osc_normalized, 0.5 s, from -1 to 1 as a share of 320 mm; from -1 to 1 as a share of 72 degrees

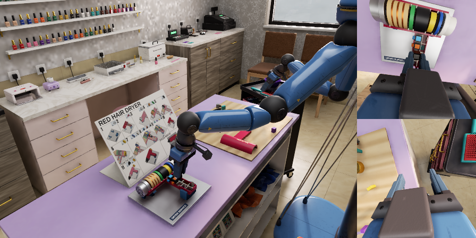R 533 -255 119, 50 -5 -87, -9 -100 0, 68. L 458 726 114, 21 0 -98, 0 -100 0, 19. Base. Camera -39 1313 730, 57 -68 -46, -78 -63 -4

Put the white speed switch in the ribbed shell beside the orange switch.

[0.000, 0.000, 0.000, 0.000, 0.000, 0.000, -0.44, -0.002, -0.001, -0.009, -0.008, 0.003, -0.002, 1.00, 0.000, 0.000, 0.000]
